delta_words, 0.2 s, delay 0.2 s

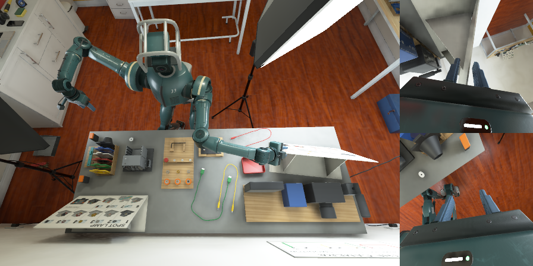R -695 905 550, 0 100 0, -95 0 30, 60. L 399 933 277, 75 61 27, 10 -51 85, 30. Base. Camera 1143, -4 92 38, 100 4 0

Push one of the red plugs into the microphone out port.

L right 0 close 30 B500500500
